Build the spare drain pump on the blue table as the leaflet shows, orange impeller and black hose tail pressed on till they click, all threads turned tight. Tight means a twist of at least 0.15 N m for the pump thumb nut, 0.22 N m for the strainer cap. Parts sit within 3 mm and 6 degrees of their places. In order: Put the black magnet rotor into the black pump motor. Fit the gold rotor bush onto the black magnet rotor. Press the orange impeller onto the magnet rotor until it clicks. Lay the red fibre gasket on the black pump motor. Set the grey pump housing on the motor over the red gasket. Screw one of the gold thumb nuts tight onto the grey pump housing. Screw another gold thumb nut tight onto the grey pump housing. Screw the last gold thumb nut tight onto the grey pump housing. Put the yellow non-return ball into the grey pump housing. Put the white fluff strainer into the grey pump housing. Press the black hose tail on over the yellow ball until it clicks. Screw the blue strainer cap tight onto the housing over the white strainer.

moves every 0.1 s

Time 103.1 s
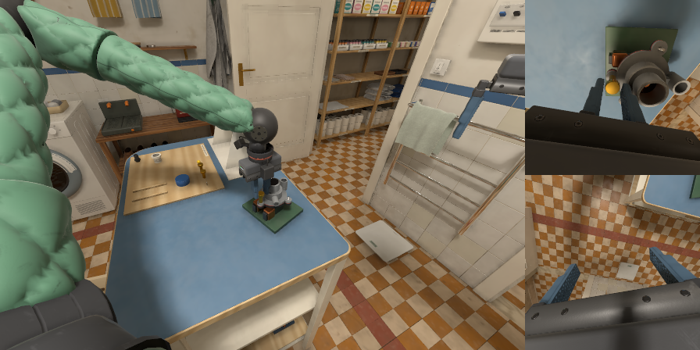C536 R601543330500600500423500563110e683522241 L498605370500600500578500562027e384497361 E526536

L499498499500444500500e512487499
L500498498500445500500
L499498499500446500500e512489500
L500499499500445500500
L500499499500444500500
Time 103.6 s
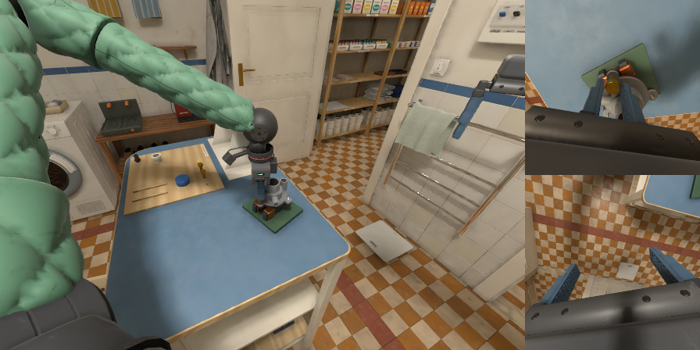C536 R601543330500600500423500563110e683522241 L498605370500600500485500599027e388489358 E526536

L500498499500444500500
L499498499500446500500e516486497
L499498499500445500500
L499499499500445500500
L500498499500445500500
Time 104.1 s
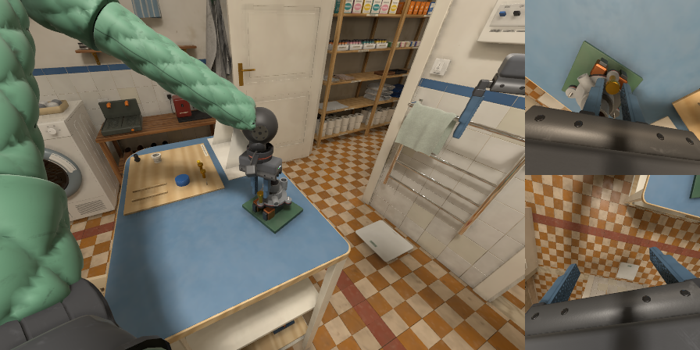C536 R601542330500600500423500563110e683522241 L498605370500600500411500545027e395478354 E526536

L500499499500444500500
L500498499500442500500
L499498499500443500500
L499498499500444500500e524483495
L500499499500451500500e504504506
